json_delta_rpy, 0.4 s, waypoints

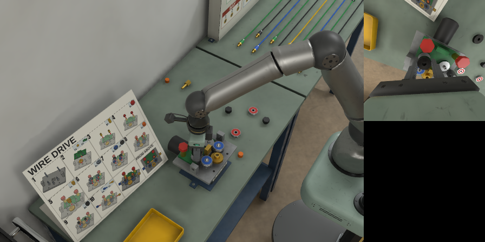R 460 335 142, 0 0 -100, 49 -87 0, 36. Base. Camera 43 991 1249, 37 -51 -78, -82 -58 -1

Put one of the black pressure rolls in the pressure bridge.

{"arm": {"position": {"x": 0.8, "y": 0.3, "z": -3.9}, "rotation": {"roll": 0.1, "pitch": 0.0, "yaw": 0.6}, "grip": 0.00}, "base": {"forward": 0.0, "left": -0.1, "turn_left": 0.0}}
